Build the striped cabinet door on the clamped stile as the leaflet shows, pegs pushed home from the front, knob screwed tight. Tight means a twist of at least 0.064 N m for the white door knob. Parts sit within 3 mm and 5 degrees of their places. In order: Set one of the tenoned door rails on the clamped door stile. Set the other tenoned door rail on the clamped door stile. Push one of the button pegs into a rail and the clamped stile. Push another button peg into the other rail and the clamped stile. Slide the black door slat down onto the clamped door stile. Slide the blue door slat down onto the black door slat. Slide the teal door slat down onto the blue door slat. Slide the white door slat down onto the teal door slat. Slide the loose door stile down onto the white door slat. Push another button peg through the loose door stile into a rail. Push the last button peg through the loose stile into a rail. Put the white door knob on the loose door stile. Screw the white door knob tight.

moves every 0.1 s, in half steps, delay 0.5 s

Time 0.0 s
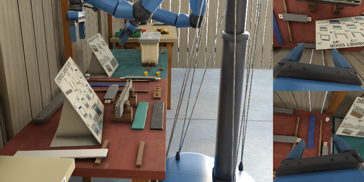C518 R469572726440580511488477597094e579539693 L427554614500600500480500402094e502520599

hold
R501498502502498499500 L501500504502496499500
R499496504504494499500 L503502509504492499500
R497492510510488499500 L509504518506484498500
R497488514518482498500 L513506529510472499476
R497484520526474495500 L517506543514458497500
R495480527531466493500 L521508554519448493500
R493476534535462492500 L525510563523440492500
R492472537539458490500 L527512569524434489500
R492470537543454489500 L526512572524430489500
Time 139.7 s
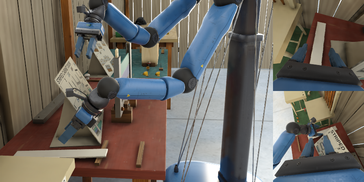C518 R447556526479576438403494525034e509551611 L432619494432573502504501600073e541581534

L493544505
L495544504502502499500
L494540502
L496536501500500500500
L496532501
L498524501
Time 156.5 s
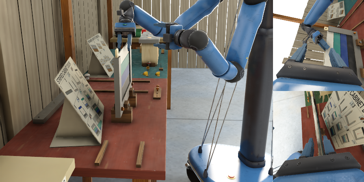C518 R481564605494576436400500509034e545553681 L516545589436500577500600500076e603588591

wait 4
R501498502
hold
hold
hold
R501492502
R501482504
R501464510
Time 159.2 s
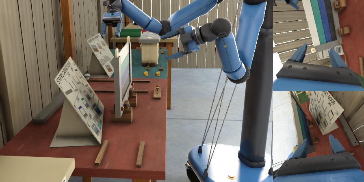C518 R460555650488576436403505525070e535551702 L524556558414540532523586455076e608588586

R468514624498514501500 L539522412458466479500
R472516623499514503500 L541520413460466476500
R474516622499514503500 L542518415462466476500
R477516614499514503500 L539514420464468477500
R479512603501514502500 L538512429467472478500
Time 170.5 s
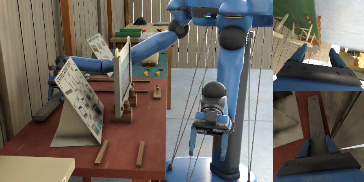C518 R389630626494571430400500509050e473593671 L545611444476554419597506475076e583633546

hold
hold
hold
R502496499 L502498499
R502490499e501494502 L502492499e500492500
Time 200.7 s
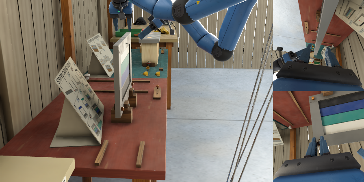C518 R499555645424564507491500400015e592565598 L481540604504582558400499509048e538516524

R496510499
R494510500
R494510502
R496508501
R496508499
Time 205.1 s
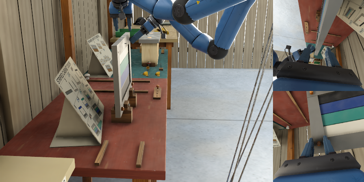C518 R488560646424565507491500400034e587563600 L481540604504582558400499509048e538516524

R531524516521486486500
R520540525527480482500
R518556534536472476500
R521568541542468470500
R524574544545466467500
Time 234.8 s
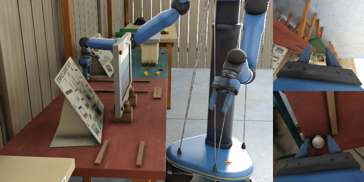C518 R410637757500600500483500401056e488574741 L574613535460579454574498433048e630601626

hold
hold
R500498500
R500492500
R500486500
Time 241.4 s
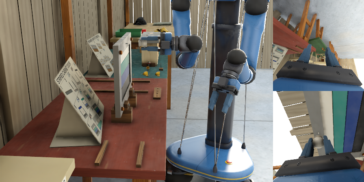C518 R499556599400500508500600501035e560590667 L574613535460579454574498433048e630601626

R488498502
R482500502
R477500502
R475500501499502498500
R477498500
R481498500
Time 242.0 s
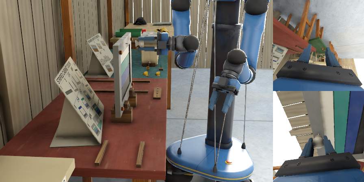C518 R497556599400500508500600501035e558590667 L574613535460579454574498433048e630601626

R485498501
R488498502
R490500501
R492500503
R492500503
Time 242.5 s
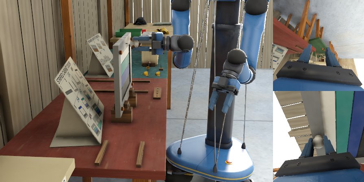C518 R491556600400501509501600501035e555590666 L574613535460579454574498433048e630601626

R492498501
R492500501
R494500500
R494500502
hold
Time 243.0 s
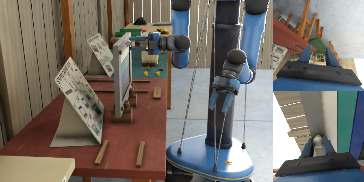C518 R487556600400501509501600501035e554590667 L574613535460579454574498433048e630601626

hold
R498500501498500501500
R496500501477500502500
R494500502452500502500
R492500501434500505500
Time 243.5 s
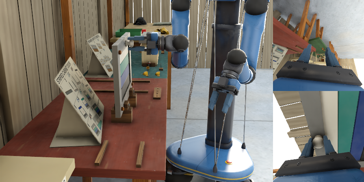C518 R486556600400500509501600501035e553590667 L574613535460579454574498433048e630601626

R490500501422502507500
R490500501417502506500
R488500502417500506500
R490500501417500506500
R490500501417502506500
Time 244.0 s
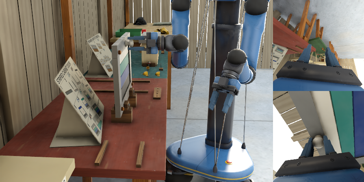C518 R486556600400501509499597476035e553590667 L574613535460579454574498433048e630601626

R490502501417502506500
R490502501417502506500
R490502501417502506500
R488502502417502506500
R488502502419500506500
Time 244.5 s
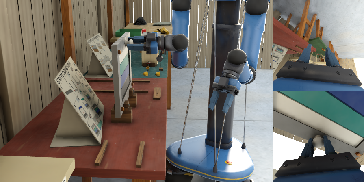C518 R485556600400501508493553415035e553590667 L574613535460579454574498433048e630601626

R490502501417500506500
R490502501417500506500
R488502502417500506500
R488502502417500506500
R490502501417498506500
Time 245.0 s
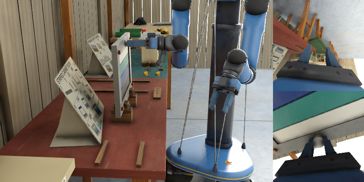C518 R485556600400501509491478403035e553589666 L574613535460579454574498433048e630601626

R490502501417498506500
R490500501417500506500
R490500501418500508500
R490500501426500507500
R490500501436500506500
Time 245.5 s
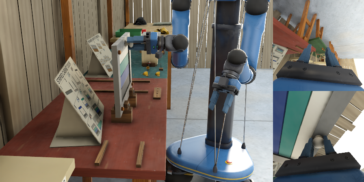C518 R485556600400501510494416446035e553589666 L574613535460579454574498433048e630601626

R492500501459500504500
hold
R492500501496500501500
hold
R498500501500500500500
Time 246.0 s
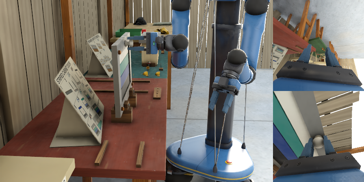C518 R485556600400501509500401516035e553589667 L574613535460579454574498433048e630601626

hold
R496502501
R498502501
R501504502500500500512
hold
R500504500500500500500
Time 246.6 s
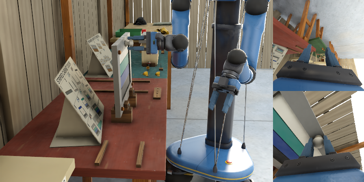C518 R485556600400501509501404528035e553589666 L574613535460579454574498433048e630601626

R500500500
R502498499502500499500
R503498501521500499500
R501498502545500496500
R500498500573500495500
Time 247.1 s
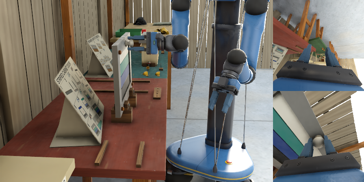C518 R485556600400501509502404528045e553590667 L574613535460579454574498433048e630601626

R500500500591500493500
R500500500601498491500
R500498500604498493500
R500500500604498493500
R500500500604500493500
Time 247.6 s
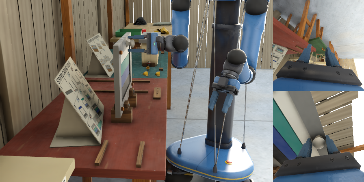C518 R486556600400501509500401511047e553590667 L574613535460579454574498433048e630601626

R500500500604500493500
R500500500604498493500
R501498502604498493500
R501498502604500493500
R500500500604500493500
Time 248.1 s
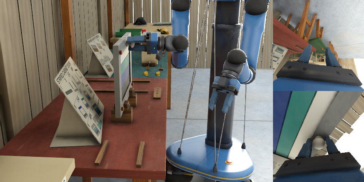C518 R486556600400501508493432427047e553590667 L574613535460579454574498433048e630601626

R500500500604498493500
R500500500604498493500
R501500502604500493500
R501498502604500493500
R500498500604500493500
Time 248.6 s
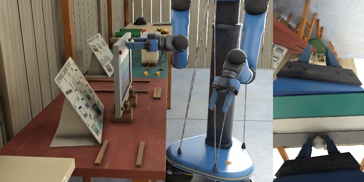C518 R486556600400501509492524403047e553590667 L574613535460579454574498433048e630601626

R500500500604500493500
R500500500604498493500
R500498500604498493500
R501498502604500493500
R501500502604500493500
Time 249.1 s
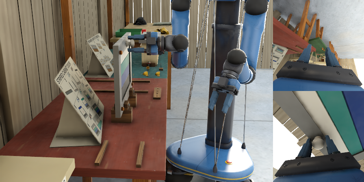C518 R486556600400501509499594467047e553590667 L574613535460579454574498433048e630601626

R500500500604498493500
R500500500604498493500
R501498502602500493500
R501498502604500493500
R500498500604498493500
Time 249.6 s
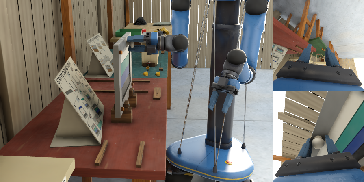C518 R486556600400501509507579561047e553589666 L574613535460579454574498433048e630601626

R500500500589498494500
R500500500570500494500
R500500500542500498500
hold
R501498502502500499500
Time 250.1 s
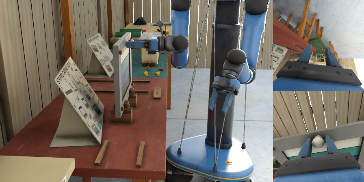C518 R486556600400501510510492599047e553589666 L574613535460579454574498433048e630601626

R501498502500500500486
hold
R500500500
hold
hold
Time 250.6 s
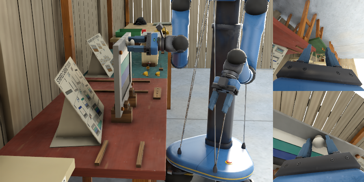C518 R486556600400500509507442581047e553590667 L574613535460579454574498433048e630601626

hold
R500498500497500499500
R500498500479500501500
R500500500453500504500
R500500500428500507500
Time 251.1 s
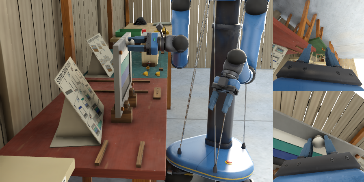C518 R486556600400500509507442581036e553590667 L574613535460579454574498433048e630601626

R500500500409502507500
R501498502398502507500
R501498502395502508500
R501500502396502507500
R501500502396502507500
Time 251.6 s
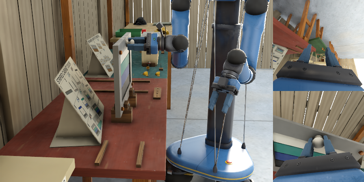C518 R486556600400501509508457590036e553590667 L574613535460579454574498433048e630601626

R501500502396502507500
R498500501396502507500
R498500501396500505500
R501500502396500505500
R501502502396502505500
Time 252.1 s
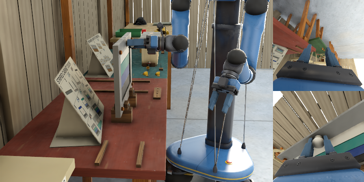C518 R486556600400501509509548587036e553589667 L574613535460579454574498433048e630601626

R500502500396502507500
R498502501396502507500
R499502503396500505500
R499502503396500505500
R498504501398502505500
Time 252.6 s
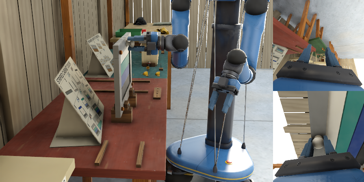C518 R486556600400501508502600508036e553590667 L574613535460579454574498433048e630601626

R500504500396502505500
R500504500396500507500
R498502501396500507500
R498502501396502505500
R498502501396502505500
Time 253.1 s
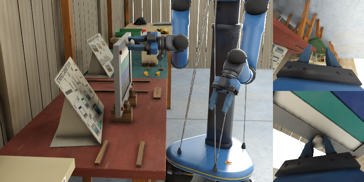C518 R486556600400501508494561421036e553590667 L574613535460579454574498433048e630601626

R500502500398502507497
R500502500398502507500
R500502500396502507500
R500502500396500507500
R499502498396500507500
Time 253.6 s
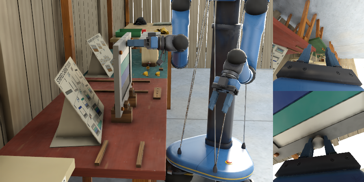C518 R486556600400501508492467406036e553590667 L574613535460579454574498433048e630601626

R499502498411502506500
R500502500429502504500
R500502500458500502500
R499500498485500501500
hold
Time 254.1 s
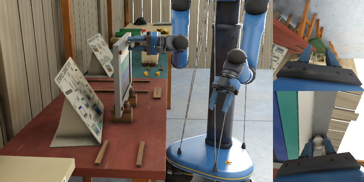C518 R486556600400500509498403476036e553590667 L574613535460579454574498433048e630601626

hold
R500500500500500500511
hold
hold
hold
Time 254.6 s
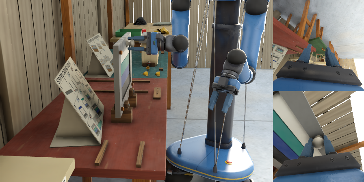C518 R486556600400500509503405530036e553590667 L574613535460579454574498433048e630601626

R500500500502500499500
R500500500522500496500
R501498502547500496500
R501498502573500495500
R500500500591500493500
R500500500601500491500
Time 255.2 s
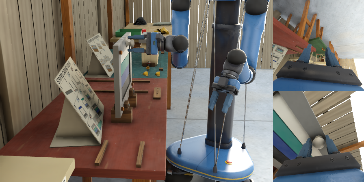C518 R486556600400500509503405530047e553590667 L574613535460579454574498433048e630601626

R500500500605500492500
R501498502604500493500
R501498502603500491500
R500500500603500491500
R500500500604500493500
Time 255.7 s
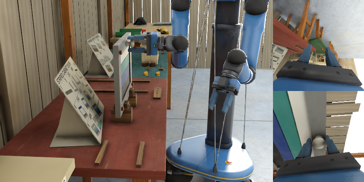C518 R486556600400500510497402478047e553589667 L574613535460579454574498433048e630601626

R500500500604500493500
R500498500605500490500
R501498502605500490500
R501498502604500493500
R500500500604500493500
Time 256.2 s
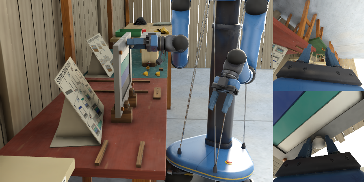C518 R486556600400501510491465407047e553589666 L574613535460579454574498433048e630601626

R500500500604500493500
R500500500604500493500
R500500500604500493500
R500498500604500493500
R501498502605500492500
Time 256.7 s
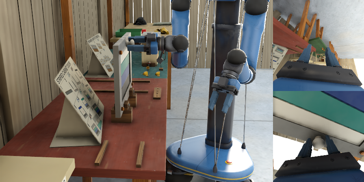C518 R486556600400500510492560420047e553589666 L574613535460579454574498433048e630601626

R501500502605500492500
R500500500604500493500
R500500500603500491500
R500500500604500493500
R500498500604500493500
